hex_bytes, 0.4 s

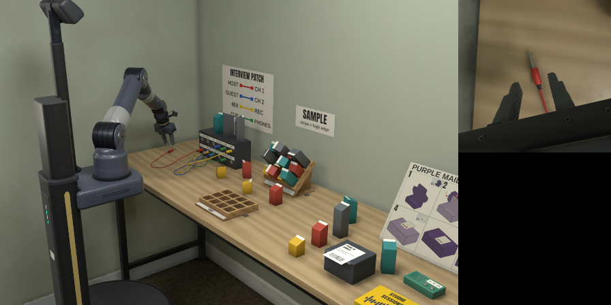R -332 823 2668, 17 94 30, 86 1 -51, 40. Base. Camera 884, 0 31 95, 100 1 0

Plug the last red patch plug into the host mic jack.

7758119E77F38047FBA1C800800800
